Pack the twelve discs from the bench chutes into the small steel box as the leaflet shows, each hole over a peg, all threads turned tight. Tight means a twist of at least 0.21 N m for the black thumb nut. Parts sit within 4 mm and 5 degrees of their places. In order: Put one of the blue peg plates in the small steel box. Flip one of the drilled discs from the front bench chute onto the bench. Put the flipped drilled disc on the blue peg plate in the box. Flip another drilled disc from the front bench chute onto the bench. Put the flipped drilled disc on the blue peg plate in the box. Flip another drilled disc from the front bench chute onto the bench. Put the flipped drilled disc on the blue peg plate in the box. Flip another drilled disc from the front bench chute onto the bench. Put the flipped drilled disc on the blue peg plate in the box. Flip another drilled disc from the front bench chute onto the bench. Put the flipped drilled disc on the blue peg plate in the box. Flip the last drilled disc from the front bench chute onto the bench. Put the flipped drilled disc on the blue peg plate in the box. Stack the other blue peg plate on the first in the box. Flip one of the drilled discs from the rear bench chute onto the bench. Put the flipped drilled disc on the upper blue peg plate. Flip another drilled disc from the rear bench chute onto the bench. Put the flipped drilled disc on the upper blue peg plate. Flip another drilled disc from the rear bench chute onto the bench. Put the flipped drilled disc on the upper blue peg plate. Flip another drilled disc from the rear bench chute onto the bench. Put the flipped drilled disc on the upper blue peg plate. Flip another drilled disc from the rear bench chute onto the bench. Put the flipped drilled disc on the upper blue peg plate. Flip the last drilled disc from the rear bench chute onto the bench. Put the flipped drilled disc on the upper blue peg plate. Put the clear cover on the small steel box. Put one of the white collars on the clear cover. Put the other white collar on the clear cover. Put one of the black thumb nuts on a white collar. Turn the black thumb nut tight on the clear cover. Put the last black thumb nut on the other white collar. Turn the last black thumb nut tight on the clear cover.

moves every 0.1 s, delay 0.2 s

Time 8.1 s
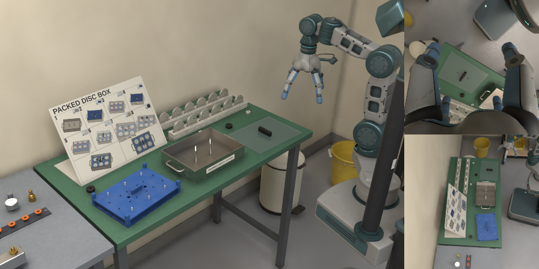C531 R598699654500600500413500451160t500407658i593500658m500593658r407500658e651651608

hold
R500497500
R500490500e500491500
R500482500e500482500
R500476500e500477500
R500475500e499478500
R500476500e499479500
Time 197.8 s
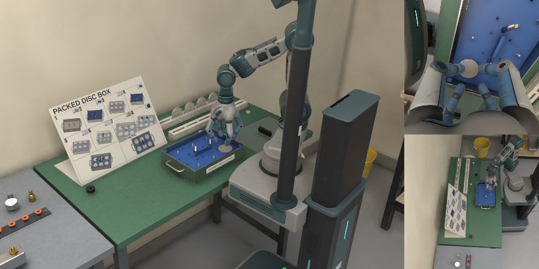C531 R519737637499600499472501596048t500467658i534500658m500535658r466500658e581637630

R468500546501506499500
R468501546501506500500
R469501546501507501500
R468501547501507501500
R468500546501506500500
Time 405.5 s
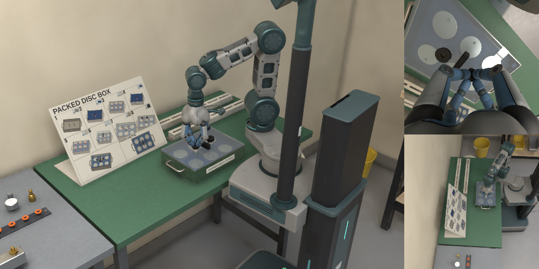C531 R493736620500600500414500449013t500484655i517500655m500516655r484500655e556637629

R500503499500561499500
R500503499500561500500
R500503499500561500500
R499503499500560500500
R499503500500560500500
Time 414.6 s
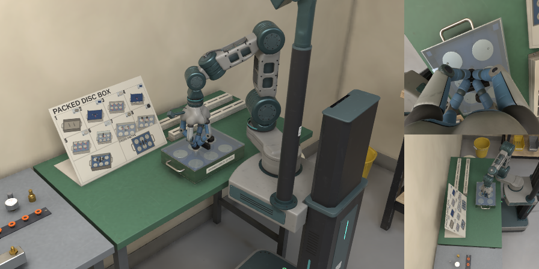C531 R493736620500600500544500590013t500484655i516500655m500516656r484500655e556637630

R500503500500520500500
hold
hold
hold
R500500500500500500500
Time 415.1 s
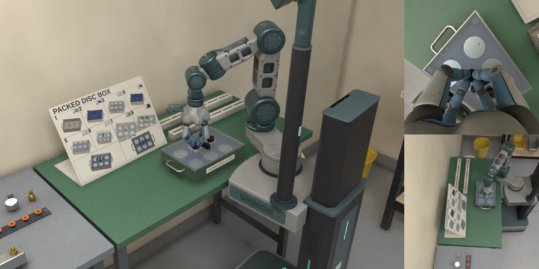C531 R493736620500600500571500570013t500484656i515500655m500516656r483500656e556637629

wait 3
Rt500508495i486500492m500485491r514500492
R500502500500502500500t500496499i500500497m500499497r501500497
Rt500480501i519500501m500519501r482500501
R500502499t500474502i529500502m500528502r473500502
Rt500477502m500527503r474500503
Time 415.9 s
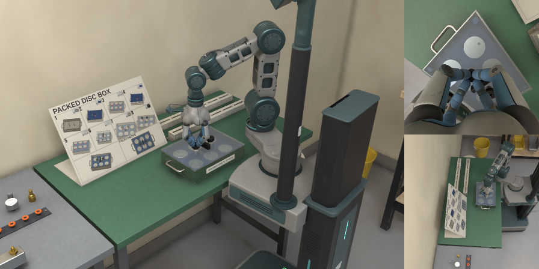C531 R493736620500600500571500570015t500483655i516500654m500516655r483500654e556637629

Rm500515501r485500501
Rm500514502
Rm500511501
R500498500m500509501
R500491501m500508501
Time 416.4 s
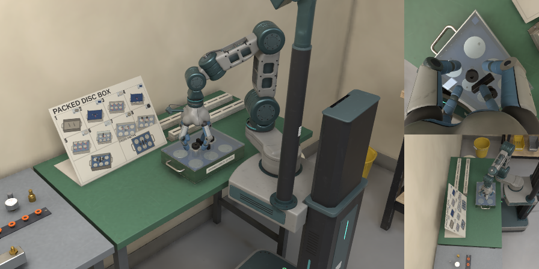C531 R493737620500600500572500570066t500456657i544500657m500541656r456500657e556637629

R500481501m500501501
R501469500m500497500
R500461499m500496500
R500455500m500497500
R500454500m500498500
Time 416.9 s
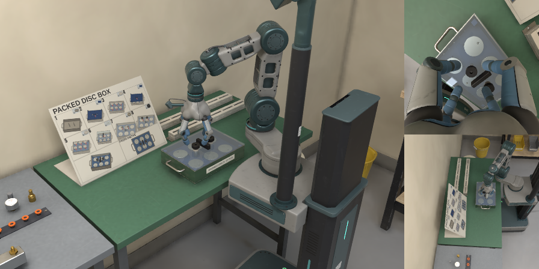C531 R493727620499600500572500570073t500456657i544500657m500547658r455500657e562638630

R500457500
R500463500
R500473500
R499483500
R499493500
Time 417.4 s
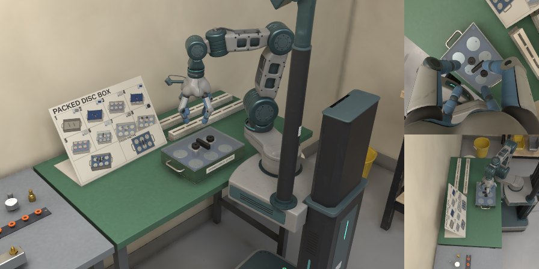C531 R493706620499600500572500570070t500455657i544500657m500545658r455500657e565638630

hold
R500500500
hold
hold
hold
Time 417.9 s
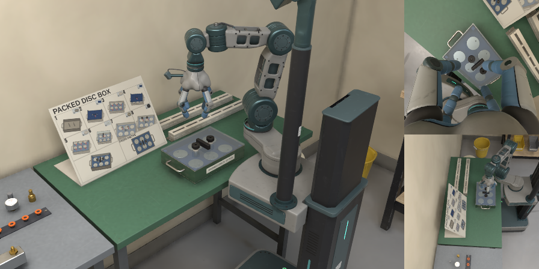C531 R493702620500600500572500570070t500455657i544500657m500545658r455500657e565638630

hold
hold
hold
hold
hold
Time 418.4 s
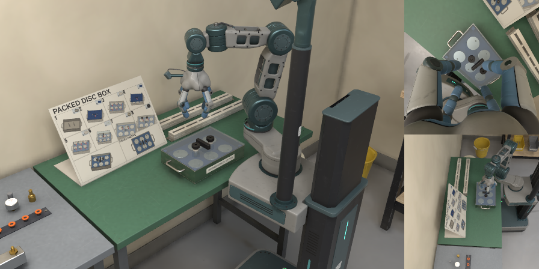C531 R493702620500600500572500570070t500455657i544500657m500545658r455500657e564638630

done
